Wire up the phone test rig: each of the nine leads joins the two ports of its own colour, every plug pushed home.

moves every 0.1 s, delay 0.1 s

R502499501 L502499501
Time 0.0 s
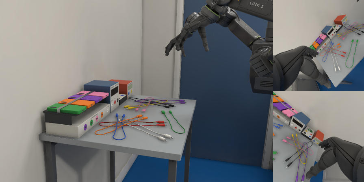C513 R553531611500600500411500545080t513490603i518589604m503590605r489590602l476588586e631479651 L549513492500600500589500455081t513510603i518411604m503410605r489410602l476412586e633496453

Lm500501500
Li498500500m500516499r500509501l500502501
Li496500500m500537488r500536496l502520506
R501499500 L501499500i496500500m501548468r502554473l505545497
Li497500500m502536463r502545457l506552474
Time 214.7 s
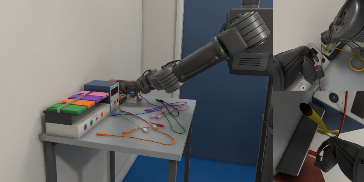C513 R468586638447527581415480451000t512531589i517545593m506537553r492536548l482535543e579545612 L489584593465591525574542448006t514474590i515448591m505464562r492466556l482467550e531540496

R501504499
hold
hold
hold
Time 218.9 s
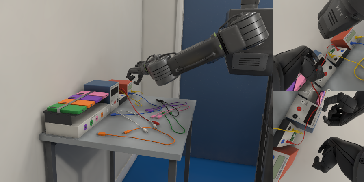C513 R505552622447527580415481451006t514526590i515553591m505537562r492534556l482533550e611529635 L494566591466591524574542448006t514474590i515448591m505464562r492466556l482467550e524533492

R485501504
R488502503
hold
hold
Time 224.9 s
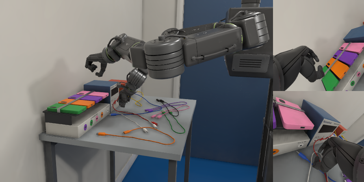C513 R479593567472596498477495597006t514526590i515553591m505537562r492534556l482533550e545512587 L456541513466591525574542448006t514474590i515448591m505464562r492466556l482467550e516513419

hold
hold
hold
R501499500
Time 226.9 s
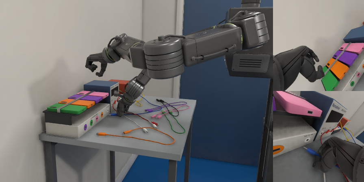C513 R477603567469595498482496598006t514526590i515553591m505537562r492534556l482533550e545520582 L456541513466591525574542448006t514474590i515448591m505464562r492466556l482467550e516513419

Rt500501500i500498500 L501500501
Rt500504500i501495500
hold
Rt500503501i501495500
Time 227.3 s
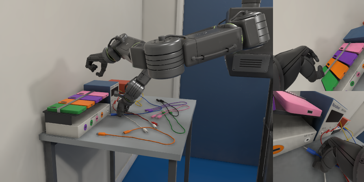C513 R477603567469595498482496598002t515529590i515549592m505537562r492534556l482533550e545521582 L456541513466591525574542448006t514474590i515448591m505464562r492466556l482467550e516513419

Ri500495500
Rt499502501i500495500
Rt499503501i500495500
Rt499499500i500499499
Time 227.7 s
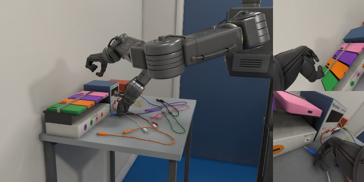C513 R477603567469595498482496598000t515530591i516545592m505537562r492534556l482533550e545521582 L456541513466591525574542448006t514474590i515448591m505464562r492466556l482467550e516513420

Rt500503499i501496498r500500499l500500499
Rt500504498i501495497m500500497r500500497l501500498
Rt500505498
Rl501500498
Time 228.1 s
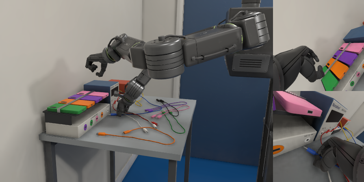C513 R477603567469595498482496598000t515530590i516544592m505537560r492534554l482533549e545521582 L456541513466591525574542448006t514474590i515448591m505464562r492466556l482467550e516513420

Rm500500497r500500498l500500498
Rr500500498l500500498
Rr500500498l500500498
Rm500500498r500500498l500500498
hold
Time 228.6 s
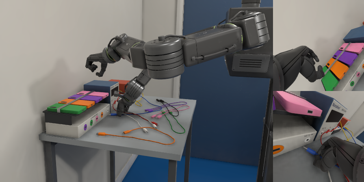C513 R477603567469595498482496598000t515530590i516544592m505537555r492534550l482533545e545521582 L456541513466591525574542448006t514474590i515448591m505464562r492466556l482467550e516513419

hold
Rm500500498r500501498l500501499
R502498501
R502494501
R503487502500499499500e498488505
R506477505502495496500t500503499i501497498m500500501r499501500l500501500
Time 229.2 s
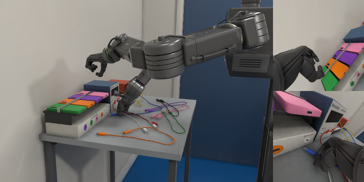C513 R477601567469595498481496598000t515531590i516544592m505537554r492535548l482534544e545519583 L456541513466591525574542448006t514474590i515448591m505464562r492466556l482467550e516513419

R512471510504489492500t500502499m500500502r499500501
R519468516507482486500l500500501
R525469521509477482500m500500502r500500502
R528470524511474479500t500503499
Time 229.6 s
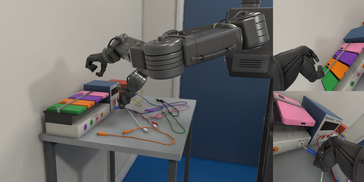C513 R483591572485599501460493591000t515530590i516544592m505537556r491535550l482534545e546509591 L456541513466591525574542448006t514474590i515448591m505464562r492466556l482467550e516513419

R529472526512472478500i500496498e512463527
R528474527513472478500t500504499r500500499e512463523
R526478529514472479500m500500499l500500499e513468520 L503500503
R524483532516472481500m500500498r500500498e513472517 L506502509
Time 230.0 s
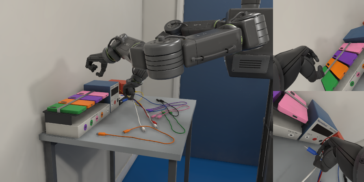C513 R493583582507599515431494572000t515531590i516544592m505537556r491535550l482534545e551497600 L457541514466591525574542448006t514474590i515448591m505464562r492466556l482467550e516513420

R521489537518472483500e512477514 L512508521
R518494541520472485500t500502499i500497499m500500499e512483513 L519513537
R515497542521472487500m500500501r500500501l501500501e516495518 L526517551
R512499543521472488500i501497498m500500502e521508524 L531521561
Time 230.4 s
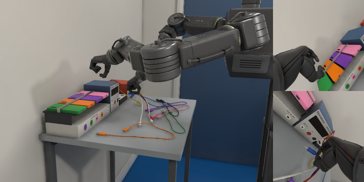C513 R498581594514592537413494548000t514530590i516544592m505537555r491535549l482534544e555491605 L461545524466591524574542448006t514474590i515448591m505464562r492466556l482467550e514517427

R507498542522473490500r500500502e526516528 L534523565
R500497541523473493500t501504499i501496498r500500501e525521526 L535523567
R491496539524472496500e524523522 L535524567e498515541
R483494537525472499500t500504498m500500499r500500499e523524519 L535524567e504521566
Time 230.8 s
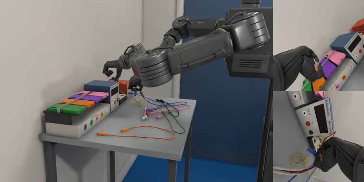C513 R498580611504576565401494512000t515530591i516544592m505537557r492535550l482534545e564496614 L474554549466591525574542448006t514474590i515448591m505464562r492466556l482467550e511524447

R477493535525472501500t500505498i500495497l500500499e522526516 L535524567e510522567
R473492535526472503500i501495497m500500498r500501498e522527514 L535524567e516522569
R472492536525472504500l500501499e521526512 L533521562e518516563
R472492536525472504500e519524509 L529519555e519511556
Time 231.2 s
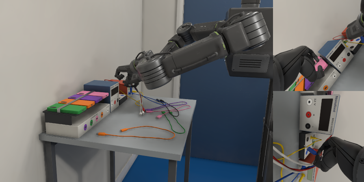C513 R489577622482557580402493482000t514531591i516544592m505537555r492536549l482534544e571505619 L484561568466591524574542448006t514474590i515448591m505464562r492466556l482467550e515531469

R474494533523474503500e515521506 L524515543
R478498528520477503500e508517502 L517510529
R483503521516482502500 L510505516
R489508513510488502500 L505502507
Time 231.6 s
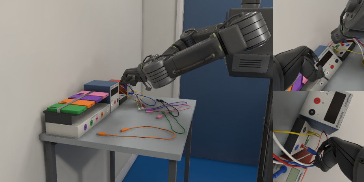C513 R480576633458536584410498456000t514531591i517544592m505537555r492536549l482535544e575510621 L490565581466591524574542448006t514474590i515448591m505464562r492466556l482467550e520533481

R494510506506493501500
R498510502t501503499i500496498
R500506500m500500501r500499501l500499501
Rm500500502
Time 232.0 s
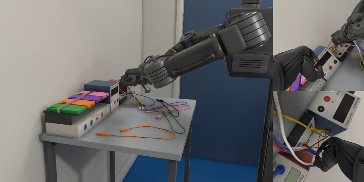C513 R478579634453531583413500450000t515531591i517544592m505537555r492536549l482535544e575514620 L490566582466591524574542448006t514474590i515448591m505464562r492466556l482467550e521533482

Rr500499502
Rl501500501
hold
R500499499
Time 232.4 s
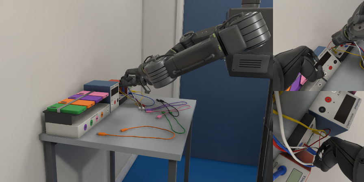C513 R478579634453531583413500450000t515531591i516544592m505537556r492535551l482534546e575514619 L491566582466591524574542448006t514474590i515448591m505464562r492466556l482467550e521533482

hold
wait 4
R501498498 L500500498
R501498497 L500500497
hold
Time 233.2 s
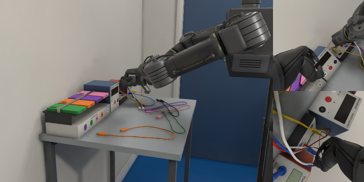C513 R478579634453531583413500450000t515531591i516544592m505537556r492535551l482534546e575514619 L490566581466591524574542448006t514474590i515448591m505464562r492466556l482467550e521533482

hold
hold
hold
R501496498 L498497492
R502491498 L495494483
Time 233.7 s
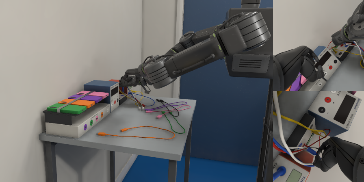C513 R478579634453531583413500450000t515531591i516544592m505537556r492535551l482534546e575514619 L490566581466591524574542448006t514474590i515448591m505464562r492466556l482467550e521533481

R504483496500500501500 L489490467
R505477495499500502500 L484486452e484495455
R508473494497500506500 L479483439e482491442
R510473494494501510500 L477482433e484488436
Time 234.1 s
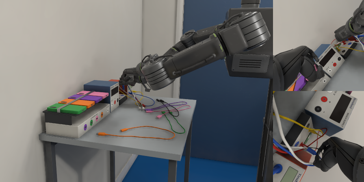C513 R479574633452531582413498450000t515531591i516544592m505537556r492535551l482534546e578510622 L486563570465591525574542448006t514474590i515448591m505464562r492466556l482467550e516532468

R513476493491502516500 L479482436e489488439
R514478494488503521500 L482484444e494488447
R516482494486503525500 L487488458e497490461
R517483494484504527500t500504498 L491492472
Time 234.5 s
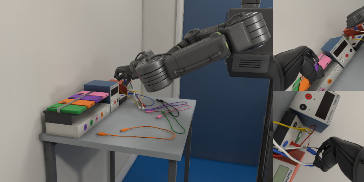C513 R484565631448531580415473455000t515531591i516544592m505537556r492535551l482534546e584511625 L479557548465590525574543448006t514474590i515448591m505464562r492466556l482467550e513528449

R517484493484504528500i500495497r500500499 L495496484
R517485493483504529500t500505498m500500499l500500499e508512500
R516486492483503529500r500501498
R515487491482503528500m500500498
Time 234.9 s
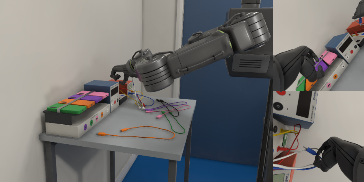C513 R488561629443529577425443466000t514531591i516544592m505537556r492535550l482534545e588515625 L477556545466591525574542448006t514474590i515448591m505464562r492466556l482467550e513527445

R514488490481503528500l500501499e506523495
R513489489481503527500e508527494 L501499499
R513490489481502527500e509530492
R513490488480502526500e512536489
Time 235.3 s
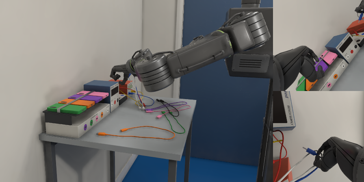C513 R492557626437526573447417484000t514531591i516544592m505537554r492536549l482535544e591523624 L477556545466591524574542448006t514474590i515448591m505464562r492466556l482467550e513527445

R512491488480502526500e516543485
R512491488480502526500e519549480
R513491490480502526500e519550475
R513492490480502526500e517548472
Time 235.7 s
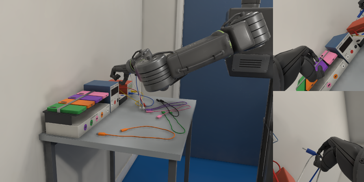C513 R496553621430522568478403509000t514531591i516544592m505537554r492536549l482535544e597538618 L477556545466591524574542448006t514474590i515448591m505464562r492466556l482467550e513527445

R513493491480502526500e513543470
R511494492479501525500e509539469
R510495493478500525500e508535469
R509496493477499524500e507532468
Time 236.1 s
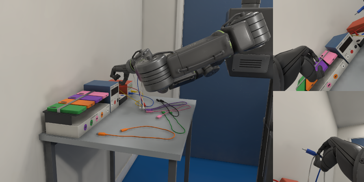C513 R500551619425518563506406533000t514531591i516544592m505537554r492536549l482535544e601551609 L477556545466591524574542448006t514474590i515448591m505464562r492466556l482467550e513527445

R509496494477498524500e506530466
R508497494477498523500e505529464
R508497494477498523500t501504498e504528462
R508497494478498523500t501503499i501496498m500500501l500499501e503526460
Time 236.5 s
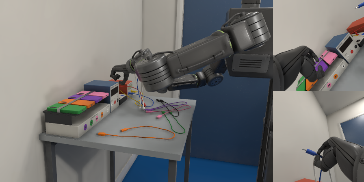C513 R502550617419513557529423558000t514531591i516544592m505537554r492536549l482535544e604561597 L477556545466591524574542448006t514474590i515448591m505464562r492466556l482467550e513527445

R507497494480499521500m500500502r500499501e502522461
R506498495483499518500e501517465
R505498496487499513500l501500501e500513472
R504499497491499509500e500509480
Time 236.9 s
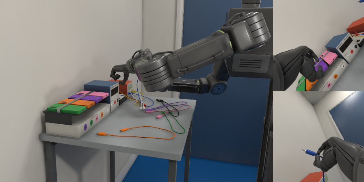C513 R504549615416507554541443571000t514530591i516544592m505537556r492535550l482534545e604567585 L477556545466591525574542448006t514474590i515448591m505464562r492466556l482467550e513527445

Re499505488
hold
R501499500
hold
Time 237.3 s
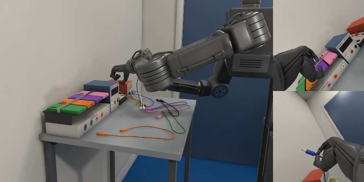C513 R504549615415505553544450575000t514530591i516544592m505537556r492535550l482534545e605568582 L477556545466591525574542448006t514474590i515448591m505464562r492466556l482467550e513527445

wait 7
R501500500502500498500
R500500501505501496500e499502496
R498501503510501491500e500502495
R496502504514502486500
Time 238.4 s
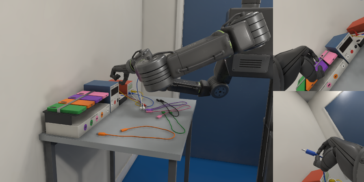C513 R504550615416507554541442570000t514530591i516544592m505537556r492535550l482534545e605569582 L477556545466591524574542448006t514474590i515448591m505464562r492466556l482467550e513527445

R494503506519502481500
R494503506522502479500
R493503507523502477500
R493503507523502477500
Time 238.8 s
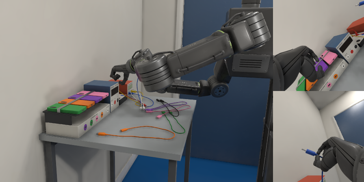C513 R502551618420513558528421555000t514530591i516544592m505537556r492535550l482534545e605567586 L477556545466591525574542448006t514474590i515448591m505464562r492466556l482467550e513527445

R493504507524502477500
R492504507524502477500
R491505508523501476500
R490505509522501476500
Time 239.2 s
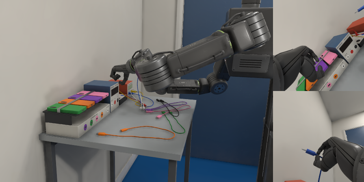C513 R498553621426518565501404527000t514530591i516544592m505537556r492535550l482534545e606564592 L477556545466591525574542448006t514474590i515448591m505464562r492466556l482467550e513527445

R490507510522500475500
R489508510521499475500
R488508511521498474500
R487509511520498474500
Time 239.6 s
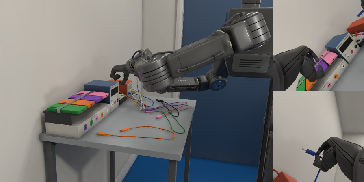C513 R495556624431522569476403506000t514530591i516544592m505537556r492535550l482534545e606561598 L477556545466591524574542448006t514474590i515448591m505464562r492466556l482467550e513527445

R486509511520498474500
R486510511520498474500t501504498m500500501r500500501
R487509511521498474500i501495497
R487510509521498474500t501505498m500500499r500501500
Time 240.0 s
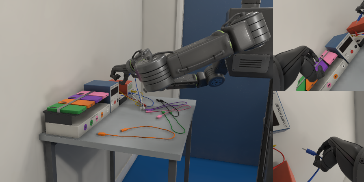C513 R490560628437525573448416483000t514531591i516544592m505537557r492535550l482534546e605557603 L477556545466591524574542448006t514474590i515448591m505464562r492466556l482467550e513527445

R487510509521499475500t501505497r500501499l500500499
R486511507522499475500m500500498r500501498e488488511 L501499500
R485512506523499476500 L503501506
R485514505523499476500l500500499 L506504514
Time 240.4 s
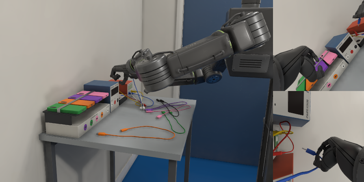C513 R485564632443523579427442464000t515531590i517544592m505537555r492536549l482534545e602553606 L477556545466591524574542448006t514474590i515448591m505464562r492466556l482467550e513527446

R485514505523499476500 L512508530
R486514505523499477500 L517512546
R488515505522499479500 L523515559e508511560
R489516505519499482500 L525517565e512509566
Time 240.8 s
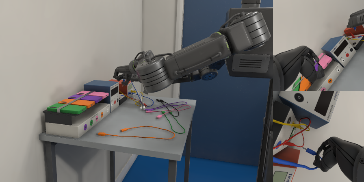C513 R480569634448515584415478452000t515531590i517544592m505537555r492536549l482534544e596550608 L483561561466591524574542448006t514474590i515448591m505464562r492466556l482467550e514531459

R492516503515500486500 L525515562e515506563
R494516501510500490500 L522513554e517505555
R497516500506500494500t500504498 L517509539
R499516498t500503499i500496498 L511506526
